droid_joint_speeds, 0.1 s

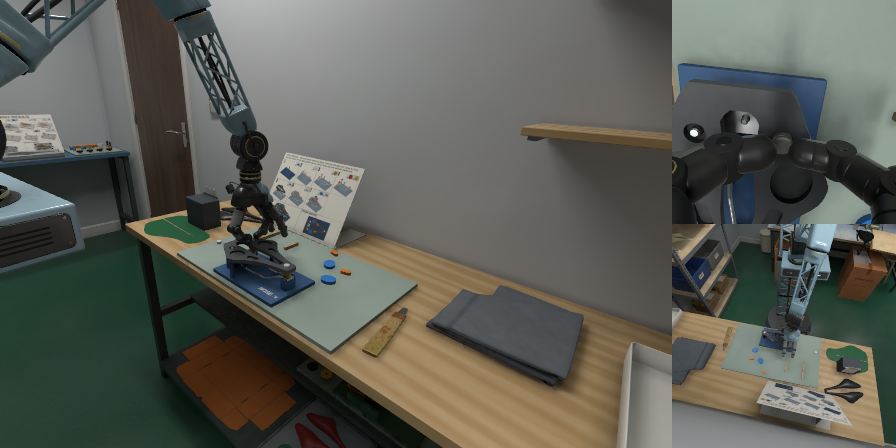R joints -9 43 -13 117 22 23 -17, 631 -17 94, -1 0 -100, 100 -7 -1, 8, tips 0 -18 158, 30 101 173, 0 14 160, -30 101 173. Torso joints 583. Base. Camera -36 -726 514, 79 50 -36, 55 -84 4

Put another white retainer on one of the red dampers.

[0.00, 0.00, 0.00, 0.00, 0.00, 0.00, 0.00, 0.96, 0.000, -0.020, 0.000, 0.000, 0.000, 0.000, 0.000, 0.020, 0.010, 0.000, 0.000, 0.000, 0.000, 0.000, 0.000, 0.00]
